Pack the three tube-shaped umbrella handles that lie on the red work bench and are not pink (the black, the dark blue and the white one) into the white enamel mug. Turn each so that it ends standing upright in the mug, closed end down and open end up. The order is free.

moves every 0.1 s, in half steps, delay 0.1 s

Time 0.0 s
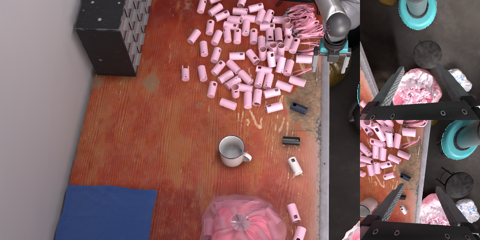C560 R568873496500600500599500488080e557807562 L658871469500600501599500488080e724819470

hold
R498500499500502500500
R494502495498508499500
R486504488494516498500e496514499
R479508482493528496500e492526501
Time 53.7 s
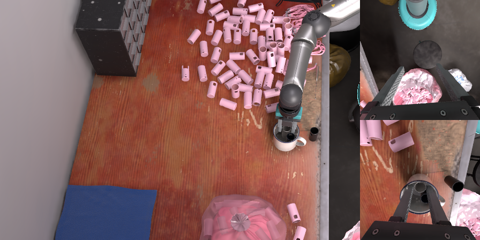C560 R534911462500600500597500478033e558848525 L658871469500600501599500488080e724819470

R523454498500516500500
R542466497500526500500
R562486498500538500500
R571504498500546500500
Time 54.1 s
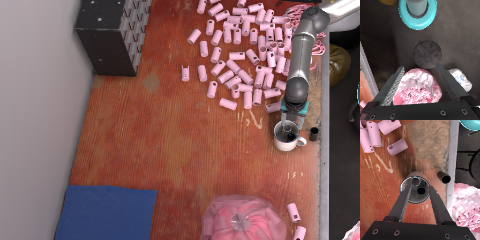C560 R539902462500600500594500467044e557845527 L658871469500600501599500488080e724819470

R572518496500548500500
R564526497500542497500
R545524500500528497500
R525516498500516500500
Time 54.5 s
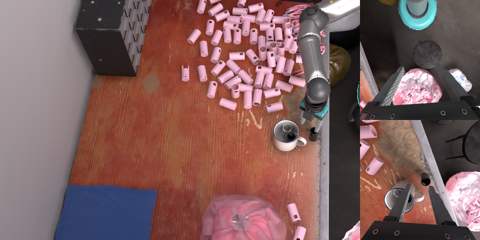C560 R555905461500600500578500437044e557847529 L658871469500600501599500488080e724819470

R510508498
R503504500
hold
hold
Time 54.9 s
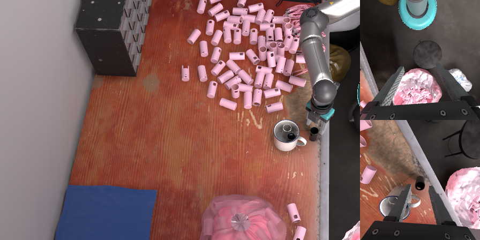C560 R558907461499600500573500432044e557849529 L658871469500600501599500488080e724819470

R500506500
R502516501
R502528501
R500532500
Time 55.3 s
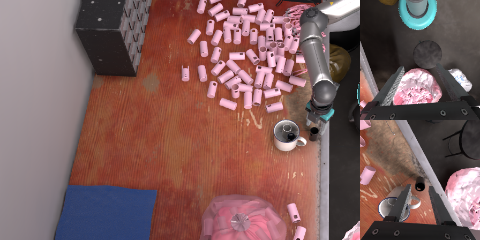C560 R558909461500600500573500432044e557849529 L658871469500600501599500488080e724819470

R500526500
R500518500
hold
hold
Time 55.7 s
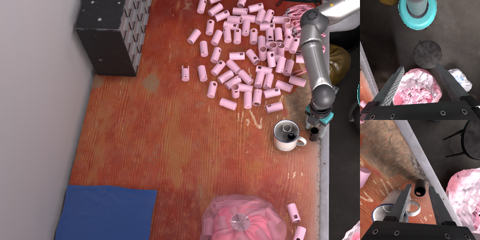C560 R558914462500600500573500432044e558851529 L658871469500600501599500488080e724819470

R500500500500500500483
hold
hold
hold
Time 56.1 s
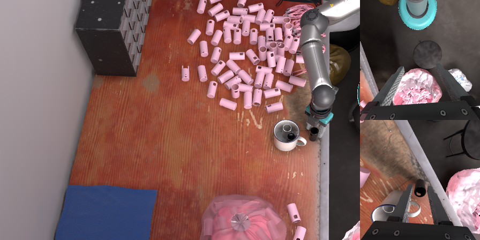C560 R558915462500600500573500432032e558851529 L658871469500600501599500488080e724819470

R500500500500500500496
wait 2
R500484500
R500464500
R500436500
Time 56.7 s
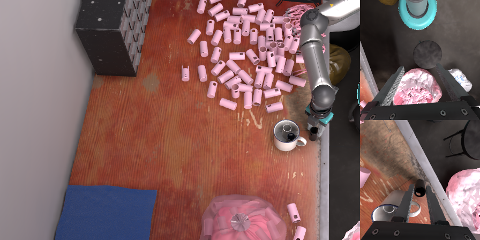C560 R558913462500600500573500432029e558851529 L658871469500600501599500488080e724819470

R498416499501502498500e494466498
R486414498501508498500e497468492
R470428498500516500500
R446458492500530500500
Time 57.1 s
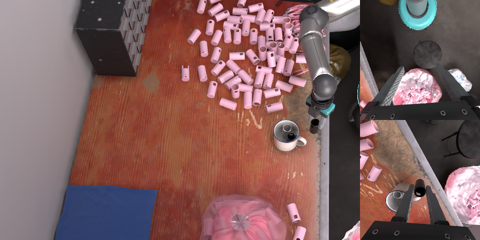C560 R557897461500600500572500430029e557845528 L658871469500600501599500488080e724819470

R421482487500542500500
R407498485500548500500
R407502488499550502500
R428502491500538503500
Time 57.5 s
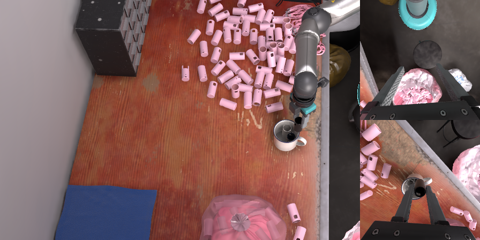C560 R544891459501600500553500415029e558843523 L658871469500600501599500488080e724819470

R454502492500524503500
R477502496500512503500
hold
hold
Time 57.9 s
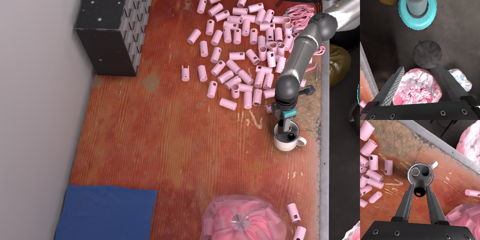C560 R530891458501600500529500404029e562841516 L658871468500600501599500488080e724819470

hold
R500508500
R500518500
R500532500
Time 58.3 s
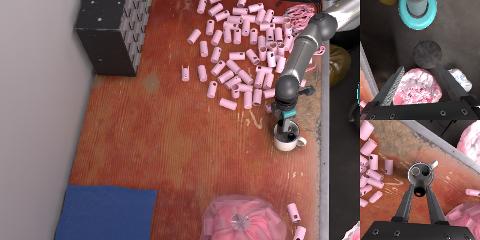C560 R530892458500600500529500404029e561841516 L658871469500600501599500488080e724819470

R500544500
R500550500
R500550500499500502500
R500550500
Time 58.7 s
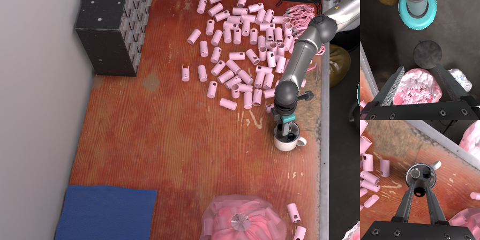C560 R530901458500600501529500404029e562845517 L658871469500600501599500488080e724819470

R500546500
R500536500
R500526500
R498518499
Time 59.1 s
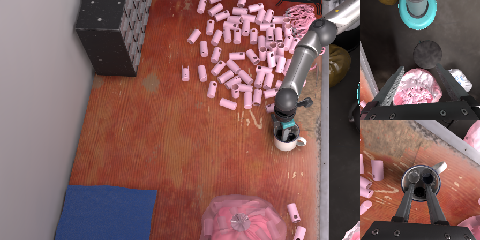C560 R530911458500600500529500404029e563849517 L658871469500600501599500488080e724819470

R500512500
hold
hold
R500502500500500500510
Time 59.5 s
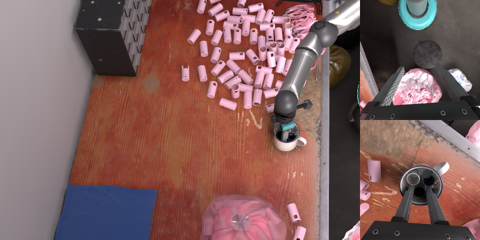C560 R530914458500600500529500404029e563850516 L658871469500600501599500488080e724819470

R500502500500500500504
R500498500
R500488500
R500474500
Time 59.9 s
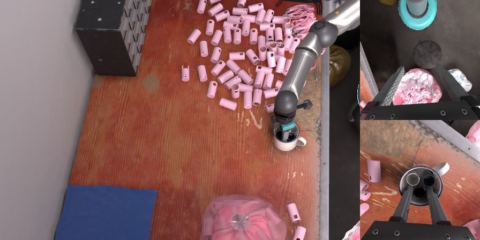C560 R530914458500600500529500404033e563850517 L658871469500600501599500488080e724819470

R500458500
R499446502497498503489
R498452506491494513500e471482552
R496468510485492524500
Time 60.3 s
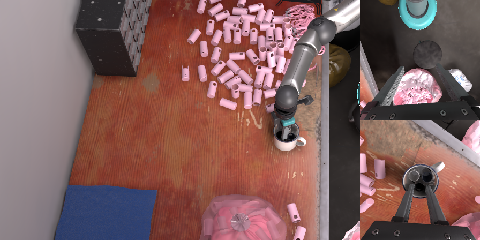C560 R530905458499600499530499404024e561847519 L658871468500600501599500488080e724819470

R497484513478488531500
R495492515473486537500
R497496519470484540500
R497498519466482545500
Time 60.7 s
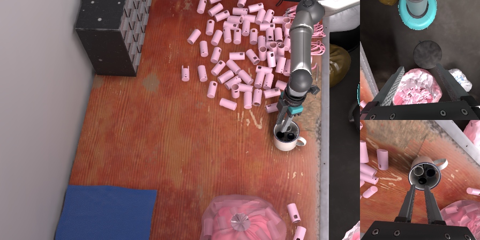C560 R528900461475595482538493408022e554843538 L658871469500600501599500488080e724819470

R500498518465480546500
R501496520466480545500
R503496515473484537500
R502498510479488527500
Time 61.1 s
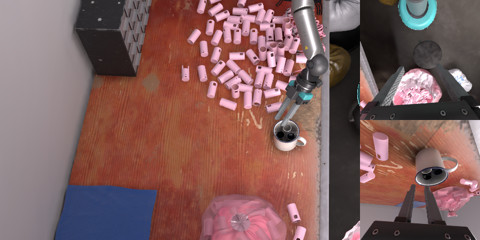C560 R528900465449574455554487417022e552833556 L658871469500600501599500488080e724819470

R499498504487492515500
R499498502495498506500
hold
hold
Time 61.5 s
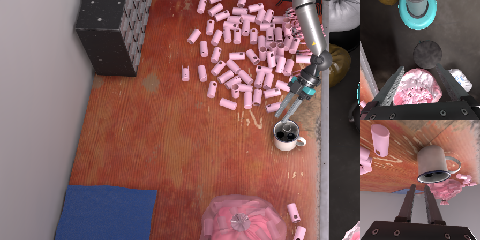C560 R528899467443561445561486422022e552831559 L658871469500600501599500488080e724819470

hold
R498512499
R497524497
R494534495
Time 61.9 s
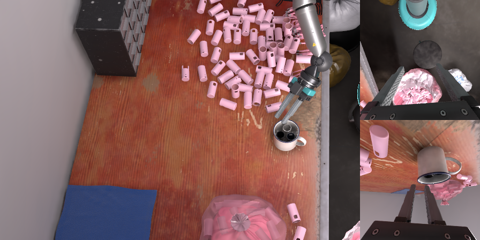C560 R528901466443561445561486422022e552831558 L658871469500600501599500488080e724819470

R491536492
R491530492
R492520493
R497510497
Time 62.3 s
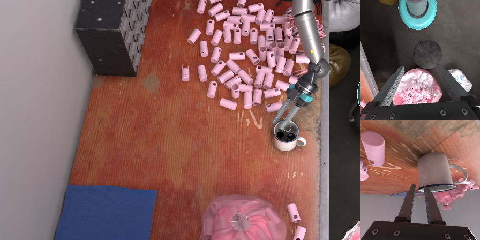C560 R526908465443561445561486422022e552836555 L658871469500600501599500488080e724819470

hold
R500500500
R500500500500498500484
hold
hold
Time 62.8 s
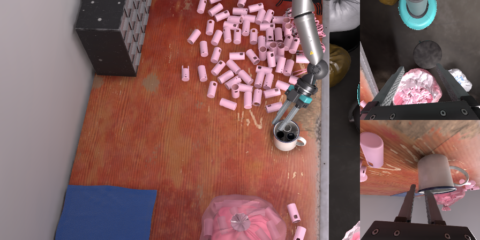C560 R526909465443561445561486422019e552837555 L658871469500600501599500488080e724819470

hold
hold
hold
R498494499
R491488498
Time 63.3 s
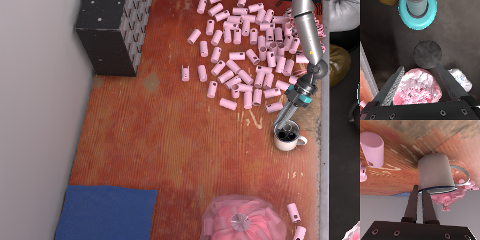C560 R526909465444561445561486422009e552837555 L658871469500600501599500488080e724819470

R474484493
R456482486
R436488482
R422494477
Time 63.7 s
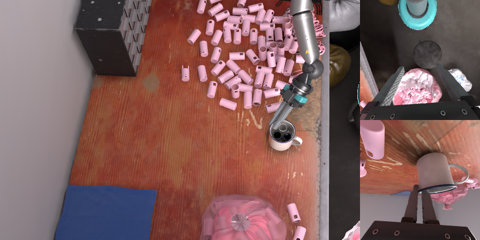C560 R520906463443561445561486422008e552836555 L658871469500600501599500488080e724819470

R416496475
R415496476
R413498478
R412498476499502502500
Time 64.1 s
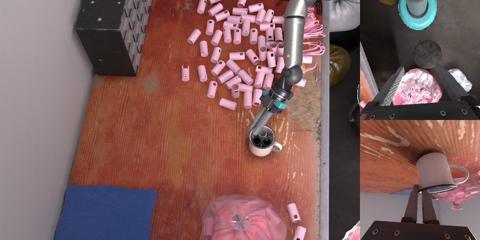C560 R502906458444561445561486422008e552841551 L658871469500600501599500488080e724819470

R415500476
R423502478
R445508484
R467512490
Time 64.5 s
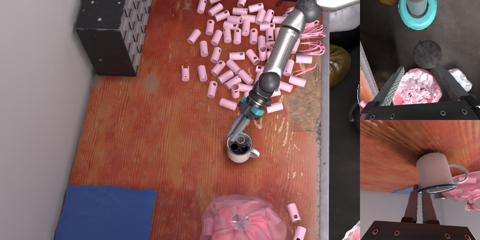C560 R484906453443561445561486422008e555849539 L658871469500600501599500488080e724819470

R483512496
R494508498
R500504500
hold
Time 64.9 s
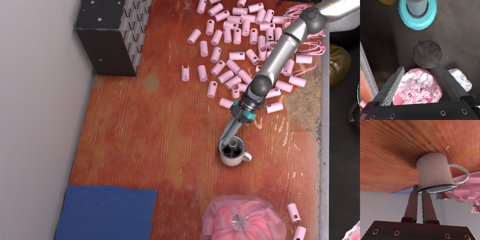C560 R479908452443561445561486422008e557852532 L658871469500600501599500488080e724819470

R500504500
hold
hold
R500500500500500500500
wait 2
